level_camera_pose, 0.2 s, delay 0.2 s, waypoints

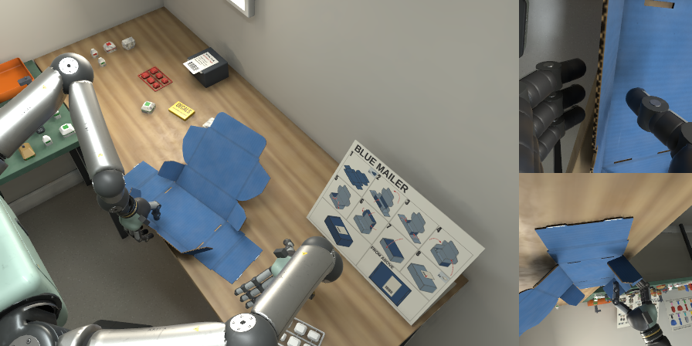R 10 1107 509, -60 74 30, -56 -11 -82, 126, tips 0 -102 125, 23 102 129, 0 102 129, -23 102 129. L -325 1159 678, 17 96 23, 60 -29 75, 34, tips 0 27 144, 23 -25 147, 0 -25 147, -23 -25 146. Base. Camera 1200, 0 80 60, 100 0 0
R502777377440574530444489418126t500500500i500500500m500500500r500500500 L419790419517596523560471575034t500500500i500500500m500500500r500500500 B500500500

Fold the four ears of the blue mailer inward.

Rt500500499 L417778416518596523561471574045t500505500i500495500m500495500r500495500 B500501500
